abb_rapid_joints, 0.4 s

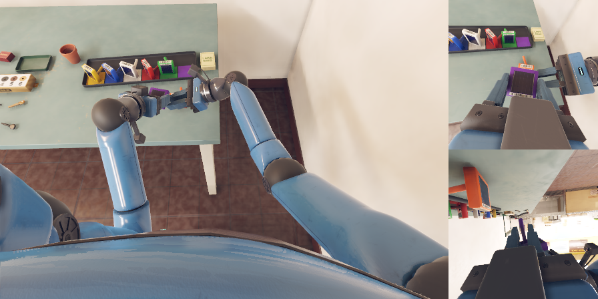R joints -28 36 57 65 -73 96, 550 252 115, -13 91 -39, -98 -17 -8, 20. L joints 17 -3 133 17 -83 -16, 524 284 163, 76 -7 -64, -8 -100 1, 59. Torso joints 628. Camera 93 10 733, 45 7 -89, 15 -99 0
T_ROB_R: MoveAbsJ [-27.9,36.3,57.1,64.6,-73.1,96.3], vmax, fine, tool0;
T_ROB_R: g_MoveTo 19.6;
T_ROB_L: MoveAbsJ [17.1,-2.5,133.1,17.2,-83.0,-15.9], vmax, fine, tool0;
T_ROB_L: g_MoveTo 59.4;
Set_torso [627.6];

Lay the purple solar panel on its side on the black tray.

T_ROB_R: MoveAbsJ [-22.9,27.9,73.8,61.1,-80.1,100.4], vmax, fine, tool0;
T_ROB_L: MoveAbsJ [14.7,5.4,131.5,14.1,-92.4,-24.0], vmax, fine, tool0;
T_ROB_L: g_MoveTo 48.9;
